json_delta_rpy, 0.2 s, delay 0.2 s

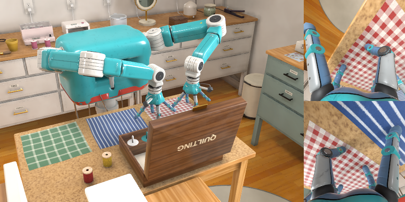R 356 92 12, 0 1 -100, -97 24 0, 62, tips 0 -36 123, 92 0 112, 0 40 123, -94 0 111. L 364 290 13, -1 0 -100, 97 -25 0, 67, tips 0 41 123, 96 0 109, 0 -40 123, -93 0 111. Base. Camera 1396 -549 794, -74 45 -50, 51 86 0

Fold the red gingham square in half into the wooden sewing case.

{"right": {"grip": 0.16, "thumb": {"thumb_x": 0.0, "thumb_y": 4.4, "thumb_z": -0.8}, "index": {"index_x": -3.2, "index_y": 0.0, "index_z": 2.2}, "middle": {"middle_x": 0.0, "middle_y": -3.4, "middle_z": -0.1}, "ring": {"ring_x": 3.2, "ring_y": 0.0, "ring_z": 1.8}}, "left": {"grip": 0.32, "thumb": {"thumb_x": 0.0, "thumb_y": -9.8, "thumb_z": -2.1}, "index": {"index_x": -4.2, "index_y": 0.0, "index_z": 3.9}, "middle": {"middle_x": 0.0, "middle_y": 13.4, "middle_z": -3.5}, "ring": {"ring_x": 4.9, "ring_y": 0.0, "ring_z": 4.3}}}
